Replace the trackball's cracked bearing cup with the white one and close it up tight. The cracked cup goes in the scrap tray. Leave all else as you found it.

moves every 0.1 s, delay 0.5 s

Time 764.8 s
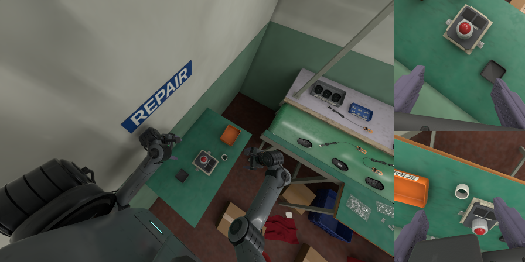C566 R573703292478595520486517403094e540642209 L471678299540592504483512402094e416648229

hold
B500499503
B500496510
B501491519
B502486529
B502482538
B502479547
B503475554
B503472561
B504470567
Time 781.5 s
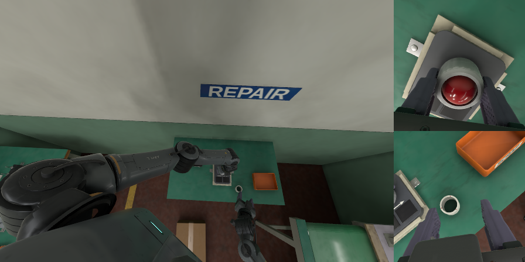C567 R575723237535576554583500445060e584629143 L547742277500600500593500536058e488625275

L499500500500446500500
L499500500500447500500
L499500500500447500500e489510493
L499500500500447500500
L499500500500447500500
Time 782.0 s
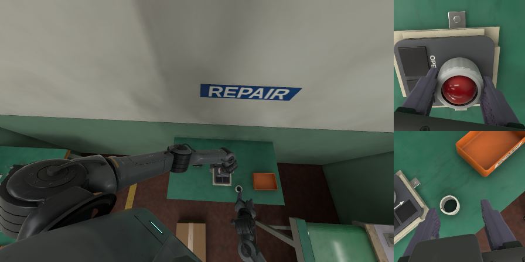C567 R575723237535576554583500445060e584629143 L547741277500600500517500599058e482630275

L500500500500447500500
L500500499500447500500
L500500499500447500500
L500500499500447500500
L500500499500447500500e495505487
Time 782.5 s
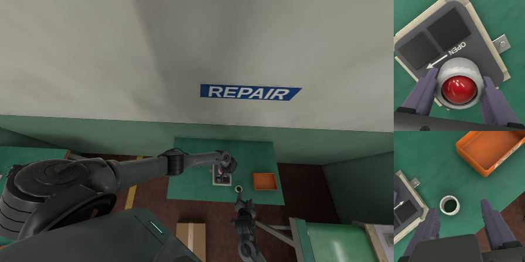C567 R575723237536576554583500445060e584629143 L547741278500600500424500565058e475636272

L500500499500447500500e498501496
L500499500500459500500
L500496500500481500500
L500494499
L500491500
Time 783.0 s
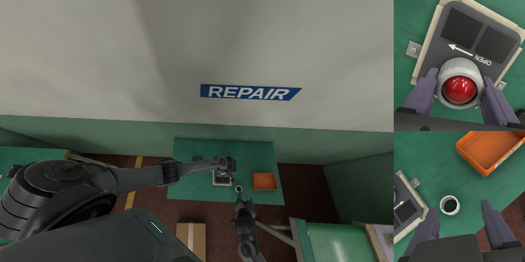C567 R575723237535576554583500445060e584629143 L546741278500600500405500469058e470642262

L501492500
hold
L500499500
hold
L500500500
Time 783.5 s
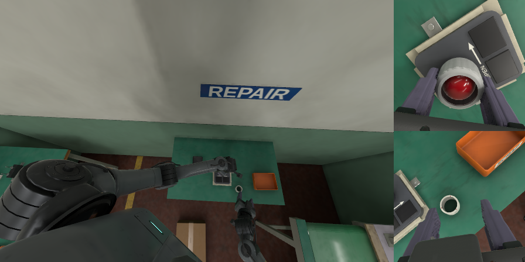C567 R575723237535576554583500445060e584629143 L546739278500600500430499429058e468644260

L501494500
L501483500
R496501504500498500500 L495476501500498500500
R490502511500495500500 L486475504500496500500
R481505521501492499500 L472482509500493500500
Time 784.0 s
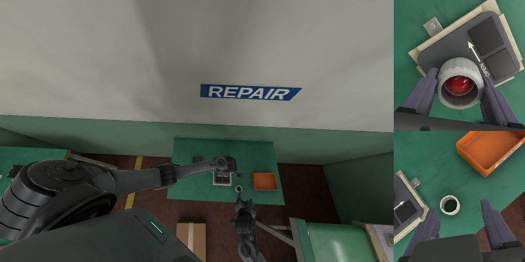C567 R575723237535576554583500445060e584629143 L546738278500600500429500429058e467644260

R473508531502488499500e493514521 L459492513500489500500
R466510537502485499500e492515527 L450499515500487500500
R464510540502484499500e490515529 L448502515500486501500
R464511541502484500500e489515530 L448502515500486501500
R467513541502485500500e488514533 L449502515501486500500
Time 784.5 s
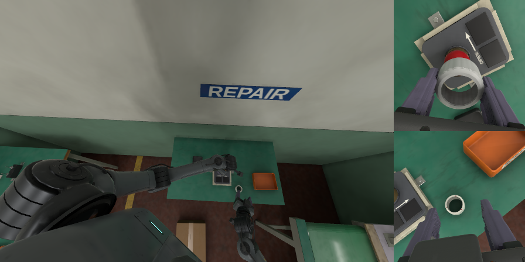C567 R572724240533576556586500449060e583630144 L542727279501600500432500426058e460647257

R473515541501488500500 L449502515501487500500
R481516540501491500500 L449502515500487501500e469498484
R491515533501494500500 L449502515500486500500e474497483
R498513523 L449502516500486500500
R501508513 L450503514500487500500
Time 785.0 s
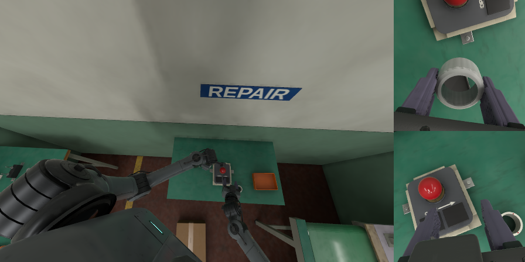C567 R554730262517573566597500476060e578638158 L515727287500600500453500412058e438652250

L452503513500487500500
R501500501 L459502512500489501500
L470501509500492501500
L483500506500495500500
L493500502
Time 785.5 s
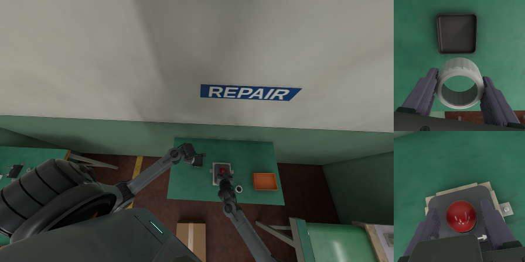C567 R547738279509572569599500487060e570644175 L487728295501600500478500403058e422651239

hold
hold
hold
R500500499500500500460
R500500499500500500460
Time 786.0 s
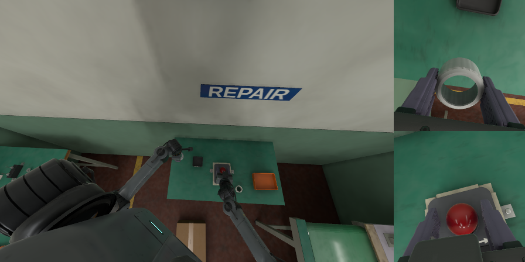C567 R547739280509572568599500487060e569644176 L470729300501600500493500400058e419650230

R500500500500500500460
R500500501500500500460
R500500500500500500490
R500500500500500500490
R500496500500500500490
R499488501
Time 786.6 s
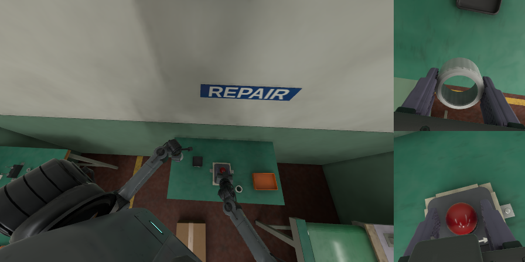C567 R547739280509572568599500487053e569644176 L470729300500600500493500400058e419650230

R490485504500497500500
R474489508501493500500
R460495512501491500500
R453501514501489500500e486505519
R452506515501488500500e483505523
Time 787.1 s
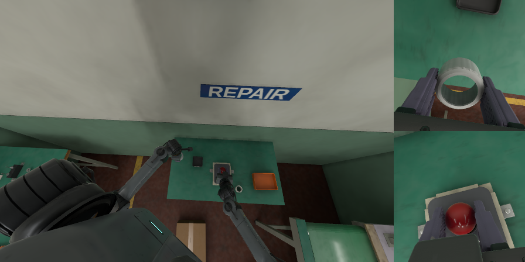C567 R547738280509572568599500487042e570644176 L470729300500600500493500400058e419650230

R453507514501488500500e480505522
R453507513501489500500e479505521
R455507513501490500500e478504522
R463505511501491500500e480502519
R474503508501493501500
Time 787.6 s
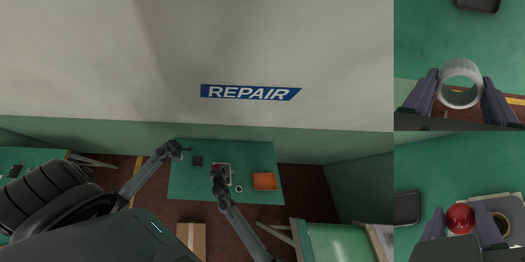C567 R531734285500572570600500501042e567645180 L470729300500600500493500400058e419650230

R485503503500496501500
R494501501500498500500
R499500500
hold
R500500500
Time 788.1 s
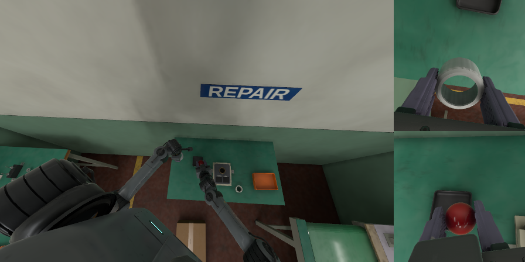C567 R507737292486570570598499521042e555647192 L470728300500600500493500400058e419649230

R499503503
R499509507
R498512509
R499514507
R500512503499501500516
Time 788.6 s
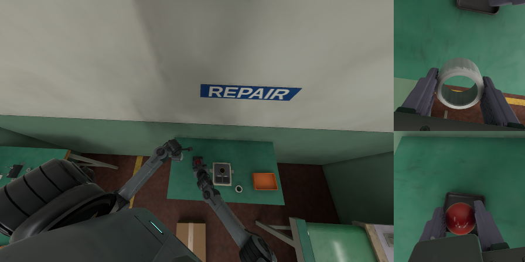C567 R503738293482570570597500525042e553647194 L470729300500600500493500400058e419650230

R500506500
R499501500500500500500
hold
R500500500
hold
